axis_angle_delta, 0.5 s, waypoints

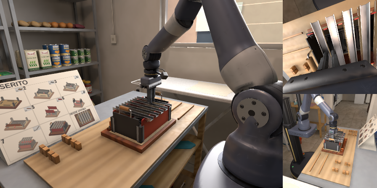R 497 -190 137, 1 0 -100, 0 100 0, 13. Base. Camera 77 462 427, 56 -77 -31, -81 -59 -1

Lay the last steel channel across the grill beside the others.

position: -0.1 0.0 4.9; rotation: -0.02 0.95 -0.30 0.1
base: 0.0 0.0 0.0
